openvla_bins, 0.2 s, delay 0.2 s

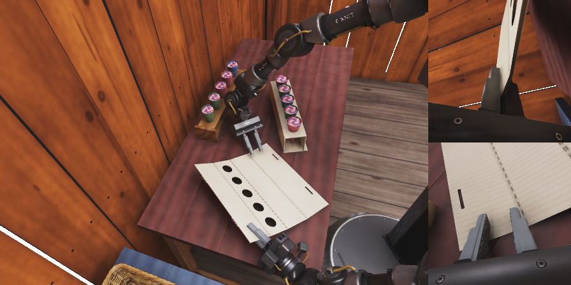R 160 28 1119, 35 93 -2, -93 35 -15, 27. L 107 250 844, -66 -59 46, -38 80 47, 2. Base. Camera 899, -12 -65 -75

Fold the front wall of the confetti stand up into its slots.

128 128 128 128 128 128 64 138 112 120 112 108 147 1 128 128 128
